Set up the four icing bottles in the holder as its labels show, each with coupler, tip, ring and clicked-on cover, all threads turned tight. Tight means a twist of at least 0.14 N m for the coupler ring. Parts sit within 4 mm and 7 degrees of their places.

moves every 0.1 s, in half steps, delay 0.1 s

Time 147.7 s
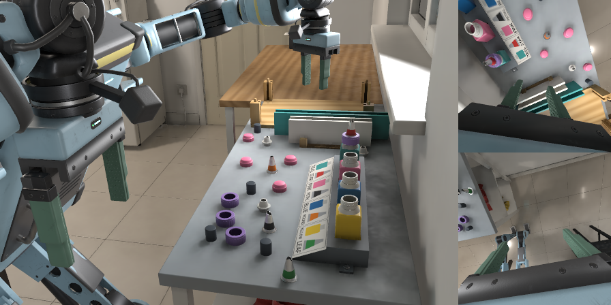C524 R462564349500600500476500403110e413538298 L550578521500600499442501581048e487540563

L446492594499468502500
L446494594501468502500
L447494592502468501500
L447492592500466500500
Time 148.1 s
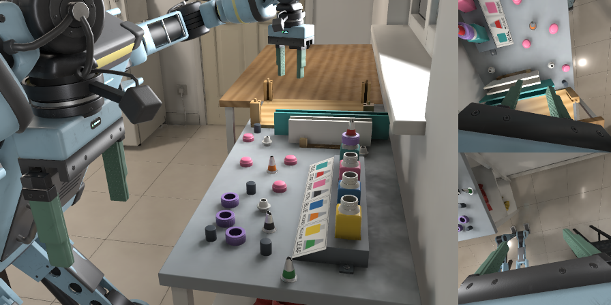C524 R462564349500600500476500403110e413538298 L538577542500600499424500565048e471543575

L446492594500466500500
L447500592501468502500
L453526580501468502500
L461558566500468500500
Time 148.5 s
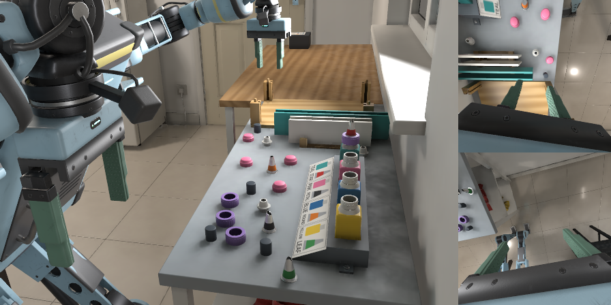C524 R462564349500600500476500403110e413538298 L526576562500600499410500543048e456546582

Re501500498 L473584546500468500500e448522511
L483598528500466500488
L493604517500466500500
L495608511502468501500
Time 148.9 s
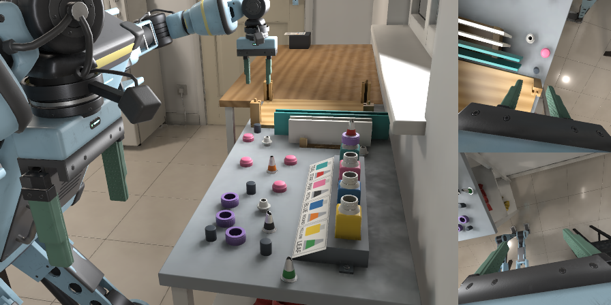C524 R462564349500600500476500403110e413538298 L519592573500600499402500519048e444550584

L496604505502468501500
L497596503500470500500
L499570502500478500500
L500544500500488500500
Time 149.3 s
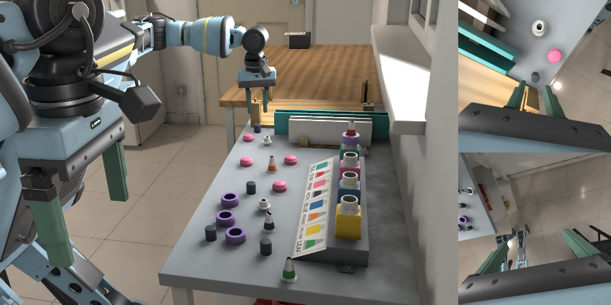C524 R462564349500600500476500403110e413538298 L518615575499600500400499495036e443550585

L500520500
L500506500500498500500
hold
hold
